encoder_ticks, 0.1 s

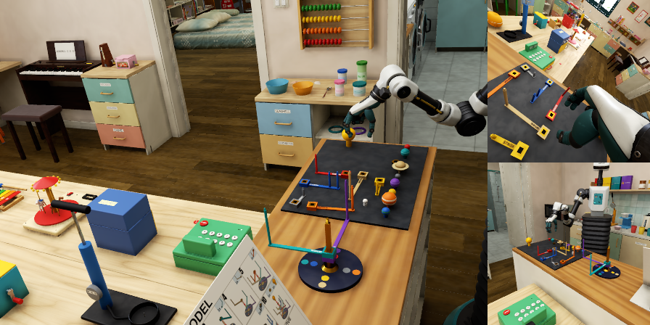R joints 18 20 111 9 -93 31, 502 -338 183, 6 11 -99, 90 -43 1, 51, tips 15 14 124, 24 79 125, 6 80 125, -10 40 66, -22 39 59. Torso joints 442. Base. Camera 953 1098 894, -2 -89 -46, -99 9 -13
2254,2271,3316,2149,994,2403,51,15,14,124,24,79,125,6,80,125,-10,40,66,-22,39,59,442,0,0,2048

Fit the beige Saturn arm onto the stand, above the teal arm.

2202,2194,3251,2019,1084,2429,50,15,13,124,24,79,125,6,80,125,-10,40,66,-21,39,60,442,0,0,2048
